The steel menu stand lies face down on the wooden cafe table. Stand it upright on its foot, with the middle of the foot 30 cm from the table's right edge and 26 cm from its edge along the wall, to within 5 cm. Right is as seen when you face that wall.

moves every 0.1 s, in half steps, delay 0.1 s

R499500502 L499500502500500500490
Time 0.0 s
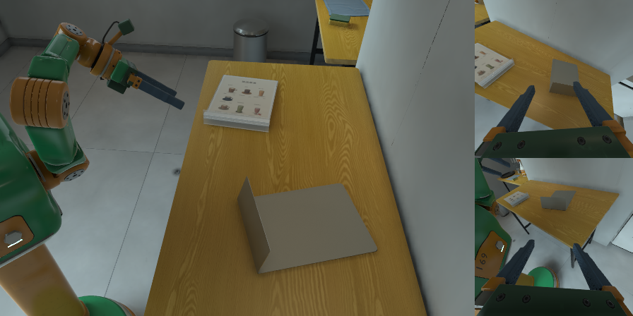C544 R418637305559556558555526420080e346640275 L468622423580560507533467411080e427585369

L506510498498498501500
L519524495497496503497
L531538491491492507500
R500500500 L539546489483484513500
L539546489478480517500
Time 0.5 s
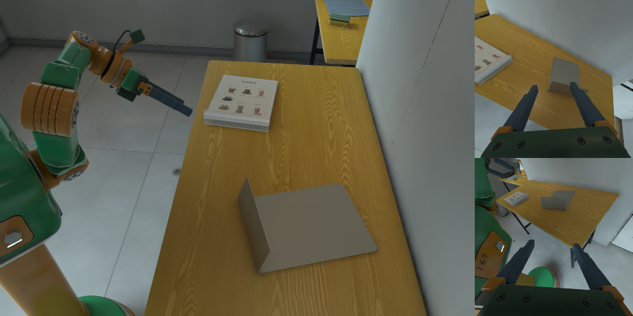C544 R418637305559556558555526420080e346640275 L473628422577563508538464415067e430587367

L535542490476478519500
L531540491474476518500
L528538490474476518500
L528536490476476517500
L530536490476478517500
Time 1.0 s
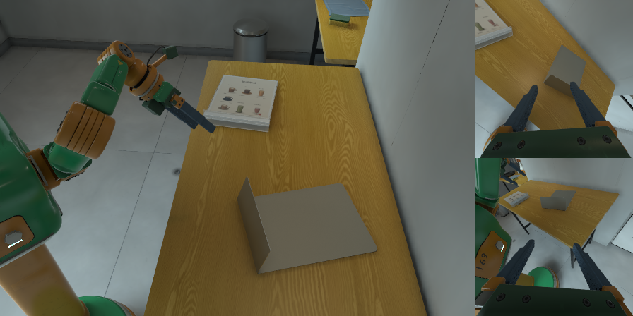C544 R418637305559556558555526420080e346640275 L483639419564577507560456434067e442594364

L530536490474478520500
L528536490474476520500
L528534490476476517500
L528534488476476517500
L528532488476478517500
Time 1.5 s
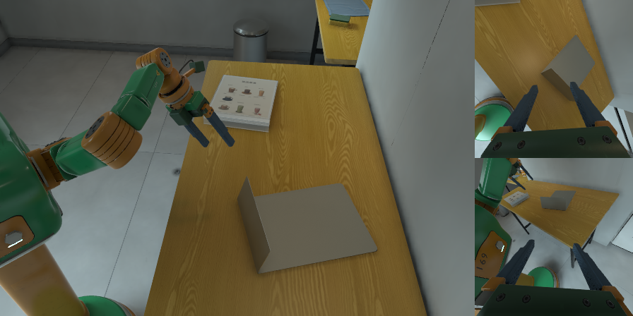C544 R418637305559556558555526420080e346640275 L491649416549587501579456458067e450601366

L525532487476478517500
L525532487476476517500
L523532487474476518500
L523530487474476518500
L522530488476476517500
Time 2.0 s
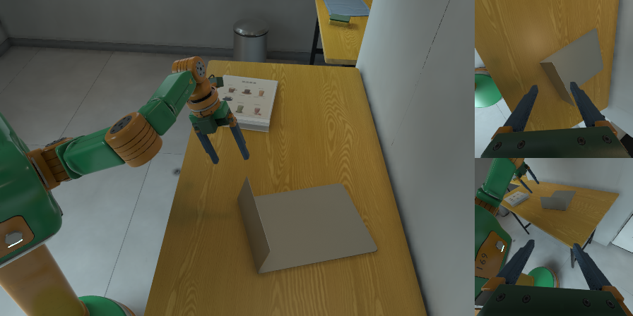C544 R418637305559556559555526420080e346640275 L498658413534593489592464486067e457605372

L519528486476478517500
L517526487476478517500
L517528487476478517500
L517530485477478515500
L515532486480480512500
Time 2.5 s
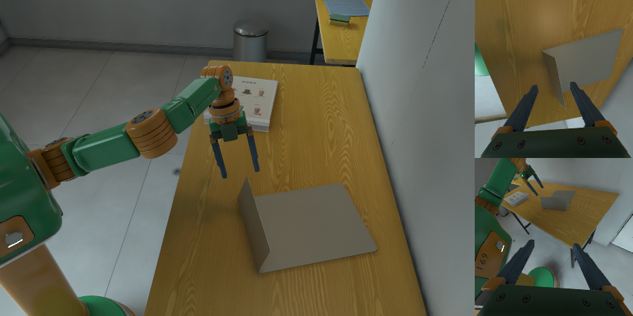C544 R418637305559556558555526420080e346640275 L504667409521594472597482514067e463611383

L511530487488486508500
L506522490493494504500
hold
L498500501500500500500
L498498501
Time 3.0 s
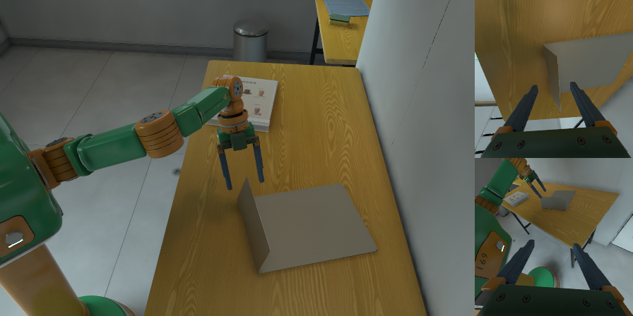C544 R418637305559556558555526420080e346640275 L506672407519593467597487521067e464613385

hold
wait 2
L496498501
L494498502
hold
hold
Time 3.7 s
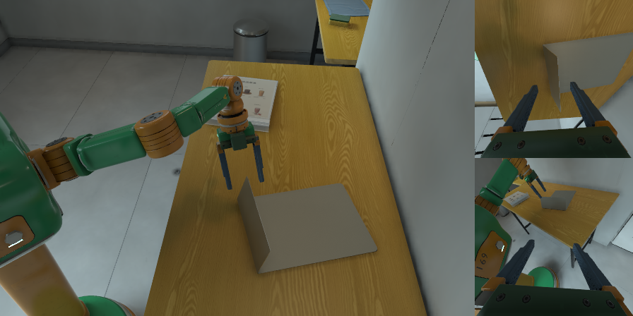C544 R418637305559556559555526420080e346640275 L506672407519593468597487521067e464613385

L498500499
L498512494
L501528489
L504548484
L507564479
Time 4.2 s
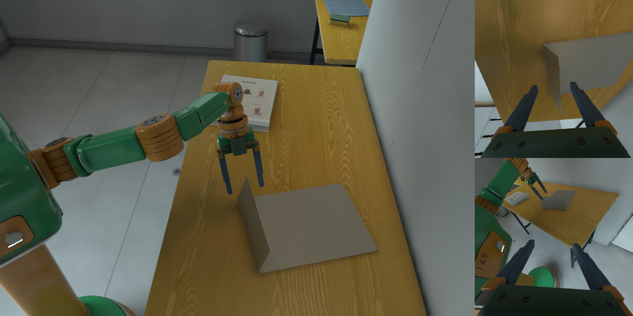C544 R418637305559556558555526420080e346640275 L507677404519593467597487521067e465616383

L508574477
L508570475500500500467
L507554481
L505538486501498498460
L494520493501498498479
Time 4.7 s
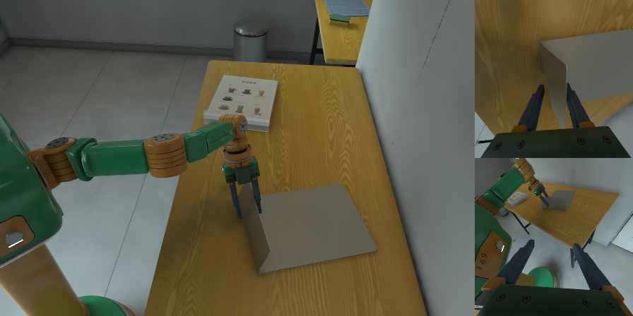C544 R418637305559556558555526420080e346640275 L510693399519593467597487521029e467623381

L486510495500500500490
L486510495499500498490
L484510496501500498482
L486510495501500496500
L489510497
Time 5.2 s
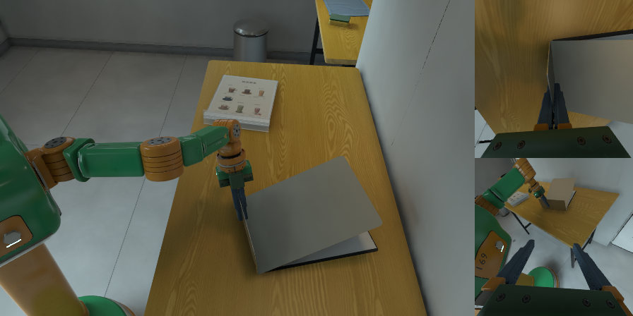C544 R417637305559556559555526420080e346640275 L505694398519593468597488521001e466623378

hold
L494506500
hold
hold
L488496503
L481482507501502498500
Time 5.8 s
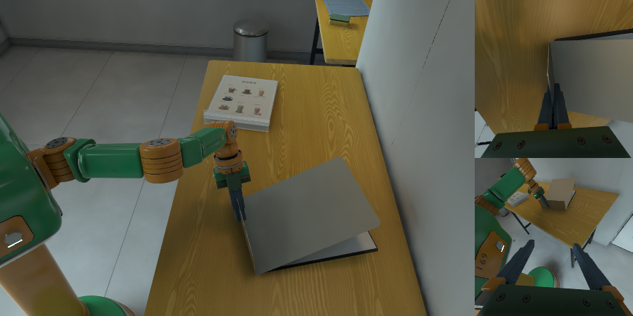C544 R418637305559556559555526420080e346640275 L504694397520593468597487521001e466622377

L478460518507508494500
L479442529515512488500
L482438534520518482500
L489446536523520479500
L494448537526522480500
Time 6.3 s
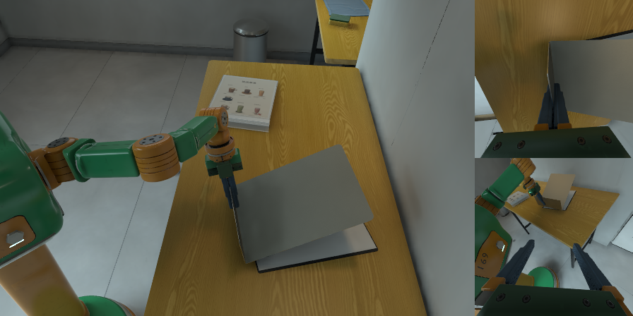C544 R418637305559556559555526420080e346640275 L499684404523595477597479509001e463616373

L496452536526522480500
L496454538525520479500
L497454540525520479500
L497452540525520479500
L497452540526520480500
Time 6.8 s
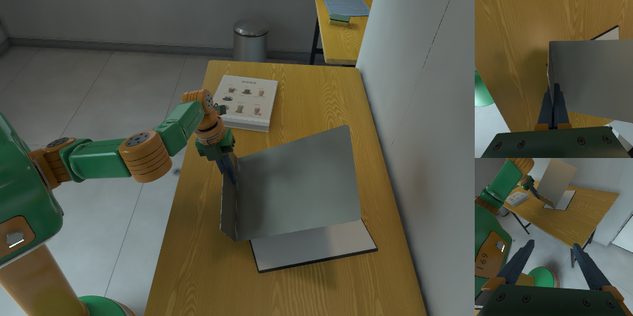C544 R418637305558556559555526420080e346640275 L498673414534594495592466483001e460612369

L498452544525520479500
L500454544523520479500
L500456544523520479500
L498456546526520480500
L498456546524520481500
